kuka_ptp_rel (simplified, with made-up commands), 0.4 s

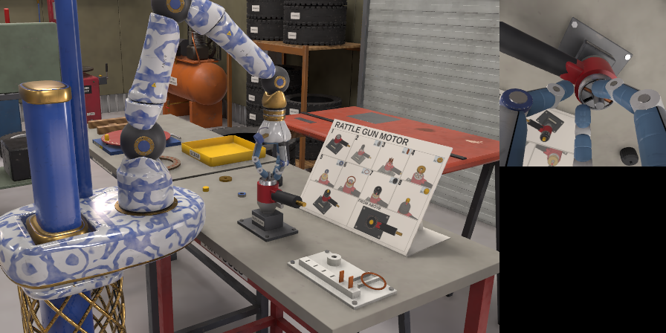R joints 19 8 5 125 -1 48 -103, 393 -88 173, -1 0 -100, 0 100 0, 23, tips 0 -19 147, 17 10 147, -17 10 147. Torso joints 588. Base. Camera -423 -1263 637, 51 81 -30, 85 -53 0

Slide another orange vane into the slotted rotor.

PTP_REL {A1 3.93, A2 -7.13, A3 -4.02, A4 3.16, A5 0.99, A6 -4.44, A7 2.05}
GRIP(24.0)
